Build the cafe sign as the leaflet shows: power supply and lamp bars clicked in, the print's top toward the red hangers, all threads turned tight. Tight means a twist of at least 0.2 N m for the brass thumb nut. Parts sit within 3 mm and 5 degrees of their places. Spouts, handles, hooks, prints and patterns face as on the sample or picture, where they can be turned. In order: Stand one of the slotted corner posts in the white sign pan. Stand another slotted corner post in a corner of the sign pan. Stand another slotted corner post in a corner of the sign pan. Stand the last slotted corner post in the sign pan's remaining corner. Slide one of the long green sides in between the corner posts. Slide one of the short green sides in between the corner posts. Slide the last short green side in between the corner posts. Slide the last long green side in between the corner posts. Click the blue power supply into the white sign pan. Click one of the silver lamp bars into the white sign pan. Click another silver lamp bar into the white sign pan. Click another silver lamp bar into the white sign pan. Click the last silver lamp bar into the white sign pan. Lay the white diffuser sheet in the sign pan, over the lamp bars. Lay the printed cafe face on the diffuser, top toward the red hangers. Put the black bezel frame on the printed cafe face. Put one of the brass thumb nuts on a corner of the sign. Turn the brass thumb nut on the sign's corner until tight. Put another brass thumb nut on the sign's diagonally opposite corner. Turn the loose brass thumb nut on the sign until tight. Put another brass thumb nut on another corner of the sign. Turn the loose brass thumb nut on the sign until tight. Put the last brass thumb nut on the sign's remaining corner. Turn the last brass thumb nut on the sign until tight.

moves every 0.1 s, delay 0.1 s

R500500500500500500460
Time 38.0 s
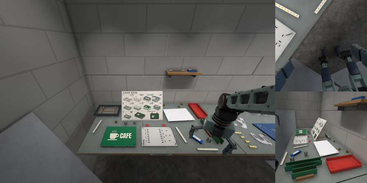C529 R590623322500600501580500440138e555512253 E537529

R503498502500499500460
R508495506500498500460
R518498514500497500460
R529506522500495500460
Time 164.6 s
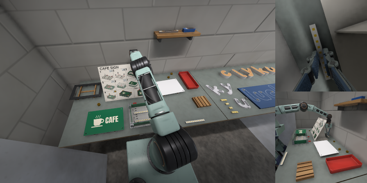C551 R488665429500600501510501401012e502570346 E492550

R499453498
R498445497
R498444495
R497443494
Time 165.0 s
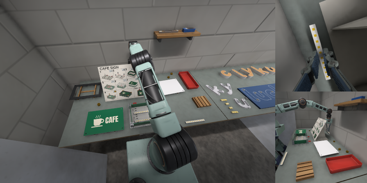C551 R488646429500600501510501401012e502560343 E492550

R497443493
R497444491
R496445488
R495446484500500499500
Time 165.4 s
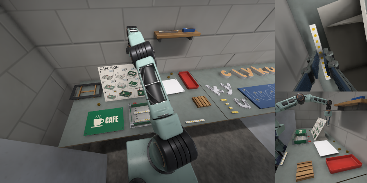C551 R487621425500600501510501401012e503549338 E492550

R494448480501499499500
R492456472
R489465465
R487483459501500500500
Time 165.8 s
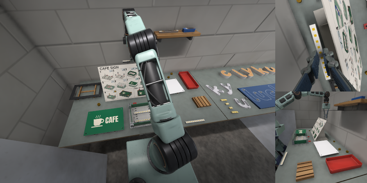C551 R484599416500600503511503401012e502535329 E492550

R487501455501499500500
R488519456501499500500
R489531459501499500500
R489541462
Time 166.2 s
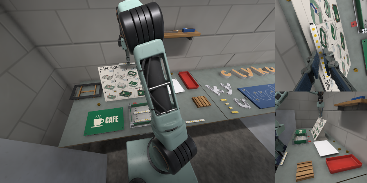C551 R479598398500600505512505401012e500519311 E492550

R491544466501500500500
R492545473
R494541480
R497531490500499500500
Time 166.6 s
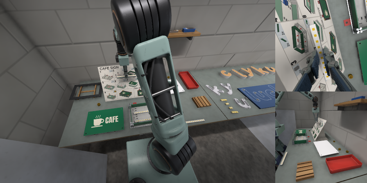C551 R475617383500600507512507401012e499514302 E492550

R499520496
R499509499
hold
R500500500
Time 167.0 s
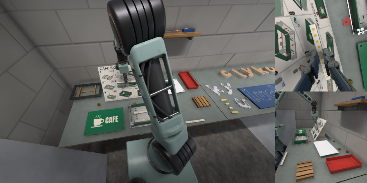C551 R474627381500600507513507401012e498515303 E492550

hold
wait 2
B498499500
B492495500
B484489500
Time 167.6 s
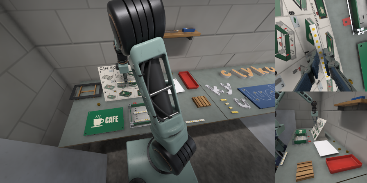C551 R474627381500600507513507401012e498515303 E492550

B475484500
R501499499501500501500 B468479500
B461474500
B455470501
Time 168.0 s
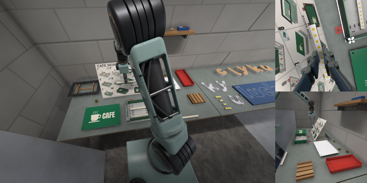C551 R474627381499600507513507401012e496515305 E492550

B450467501
B448465501
B446464500
B445464500
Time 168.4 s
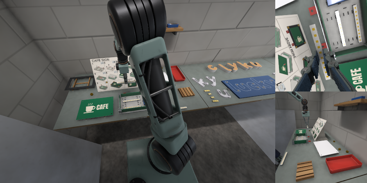C551 R474627381499600507513507401012e495515305 E492550

B445464500
B447465501
B451467501
B455470500
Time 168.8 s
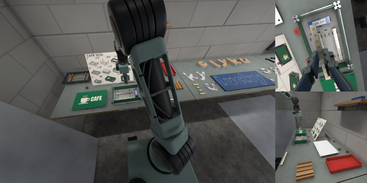C551 R474627381499600507513507401012e496515305 E492550

B461474500
B468479500
B476484500
B483489500
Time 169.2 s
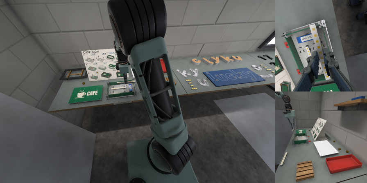C551 R474627381499600507513508401012e497515304 E492550

B491494500
hold
hold
hold
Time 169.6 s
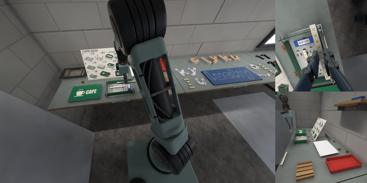C551 R474627381499600507513507401012e498515303 E492550

hold
R499500501
R495503505
R490506510
R481512519501499500500
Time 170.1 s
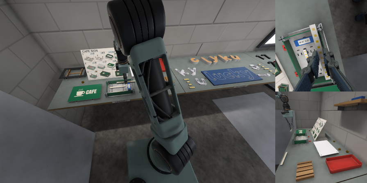C551 R473627382499600507513507401012e497516304 E492550

R474517528502499500500
R469521533503499501500
R467523534503499501500
R467525534503499501500
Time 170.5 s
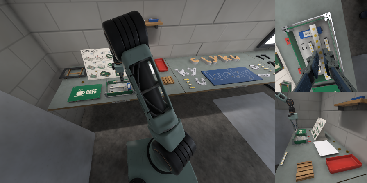C551 R463634392499600509514509401012e490525313 E492550

R468527533503499501500
R473528529503500501500
R479527523503500501500
R487522514
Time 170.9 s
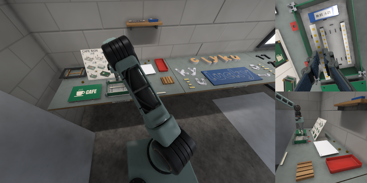C551 R449645405499599511515511402012e482542323 E492550

R494514507
R498506502
hold
hold
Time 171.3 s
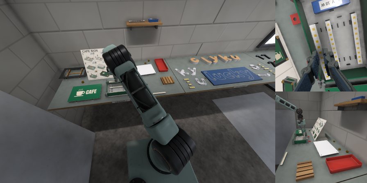C551 R445652409498599513516513402012e480549327 E492550

hold
R500507501500500501500
R500515501
R501521500
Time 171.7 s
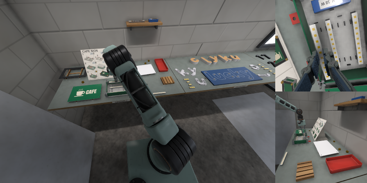C551 R445654410497599513515513402012e480550327 E492550

R500522500
R500518499
R500515500
R499510500
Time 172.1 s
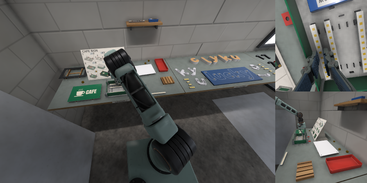C551 R446662409497599513515513402012e479554329 E492550

R500509500
R500511500
R500512500
R500515500
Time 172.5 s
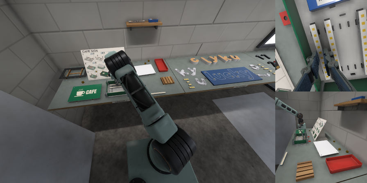C550 R445664410497599513515513402012e479556330 E492550

R500517500
hold
hold
R500514500
R500512500
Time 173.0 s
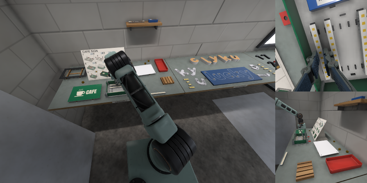C550 R445664411497599514515514402012e478556331 E492550

R500507499
R500503499
R500500499
R500497499
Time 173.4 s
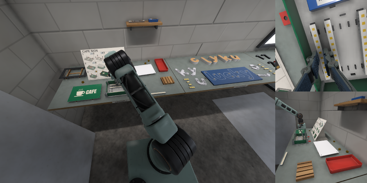C551 R445664410497599514515514402012e479555329 E492550

hold
hold
hold
hold
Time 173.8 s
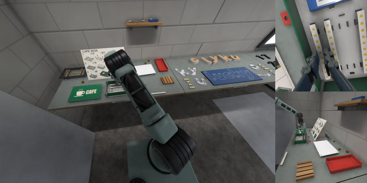C551 R445663410497599513515513402012e479555329 E492550

R500500500
R500499500
R500497500
R500496500
hold
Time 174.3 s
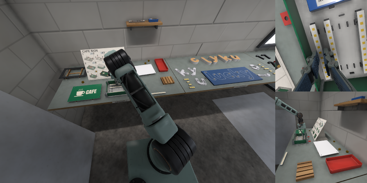C551 R445662409497599513515514402012e479554329 E492550

hold
hold
R500501500
R500503500
R500505500
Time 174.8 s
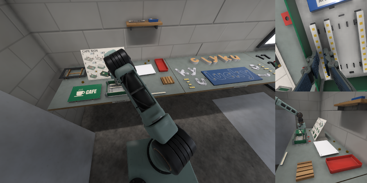C551 R445662409497599513515513402012e479554329 E492550

R500506500
R500508500
R500511500
R500514500
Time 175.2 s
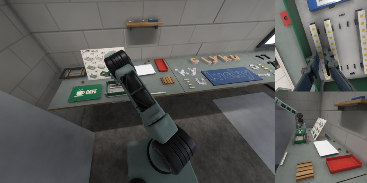C551 R445664410497599513515513402012e479555330 E492550

R500515500
R500517500
R500520500
hold
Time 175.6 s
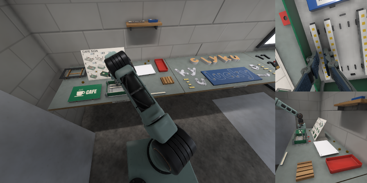C550 R445664411497599513515514402013e478556331 E492550

hold
R500517500
R500514500
R500509500
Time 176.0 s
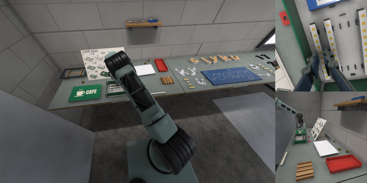C550 R445664411497599513515514402013e478556331 E492550

R500504499
R500500499
R500498499
R500497499
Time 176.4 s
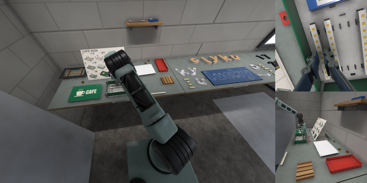C551 R445664410497599513515513402013e479555329 E492550

hold
hold
R500498499500500500510
R500499499500500500504
R500500499
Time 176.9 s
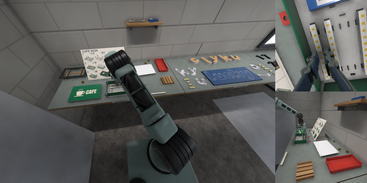C551 R445664409497599513515513402017e479555329 E492550

hold
hold
hold
hold
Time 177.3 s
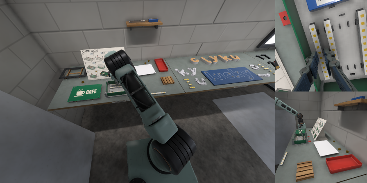C551 R445664410497599513515513402017e479555329 E492550

hold
R500493500
R500484500
R501475500500499500500
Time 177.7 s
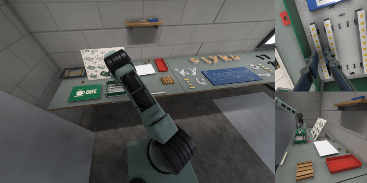C551 R445662409497599513515513402017e479555329 E492550

R503472499500497500500
R509477498500492500500
R515486496499487500515
R519492496499484500500
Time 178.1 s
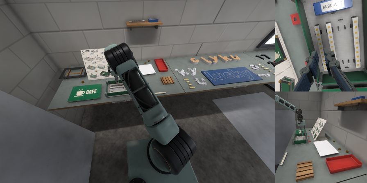C551 R448652409496599513524513404017e482548327 E492550

R520495495499482500500
R520496494499481499500
R521496494499481499500
R521497494499481499500
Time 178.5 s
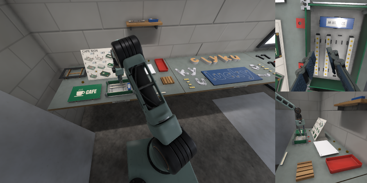C551 R457650407494599510549512414032e489541327 E492550

R521498495499481500500
R520498495499481500500
R521498494499481499500
R521499494499482499500
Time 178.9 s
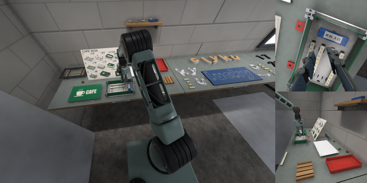C551 R466649404492599508572511431032e497536328 E492550

R521499494499482499500
R521499495499481499500
R521499494499481499500
R521500494499481499500
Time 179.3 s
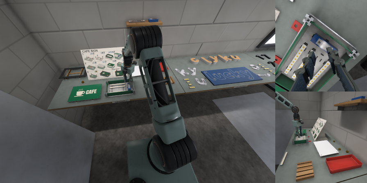C551 R475648402492600504588510454032e504533328 E492550

R521500494499481499500
R521500494499481499500
R521500495499482499500
R521499495500481500500
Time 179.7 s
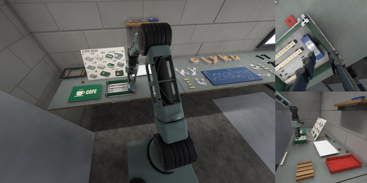C551 R484648399492600501598508481032e511531329 E492550

R521500494500481500500
R521500494500481499500
R520501495500482499500
R520500495500482499500
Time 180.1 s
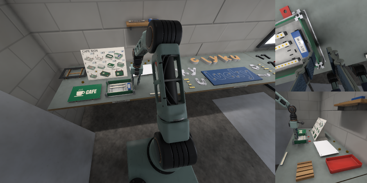C551 R493648397493600499599507509032e518529328 E492550

R521500494500481499500
R521501494500481499500
R522502495500481499500
R521501494500481499500
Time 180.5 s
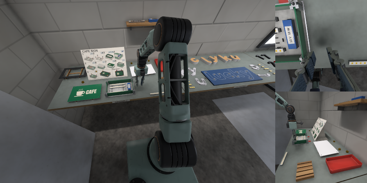C551 R503648395495600498593506537032e524528328 E492550

R521501494500482499500
R521501495500481499500
R521502495500481500500
R521501494500481500500
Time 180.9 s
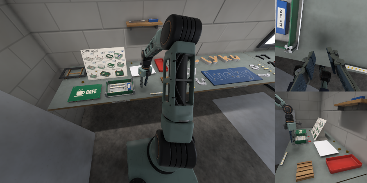C551 R512649393497600497579504562032e530527327 E492550

R521502494501482499500
R520502495501482499500
R520502495500481500500
R522502494500481500500
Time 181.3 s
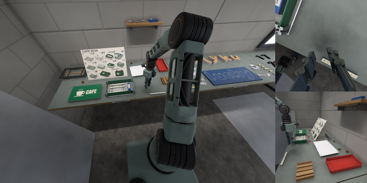C551 R521650390498600498559503581032e536526325 E492550

R522503494501481500500
R521503494501481499500
R521503495501481499500
R520504495501482500500
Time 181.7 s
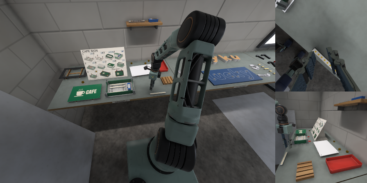C551 R530651388500600498533502594032e542525323 E492550

R521504494501482500500
R521505494501481500500
R520506495501481500500
R517507496500484500500
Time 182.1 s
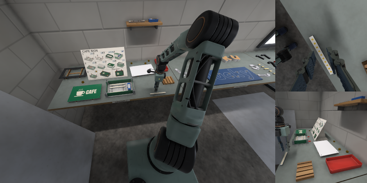C551 R539653386500600500505500600032e549525321 E492550

R514507496500488500500
R510508497500491500500
R506507498500494500500
R503504499
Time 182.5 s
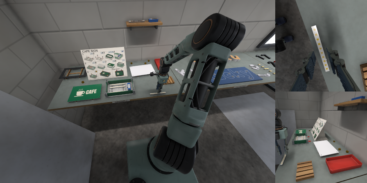C551 R545656384500600500488500599032e554526321 E492550

hold
hold
hold
R500506501501500500500
R500511501
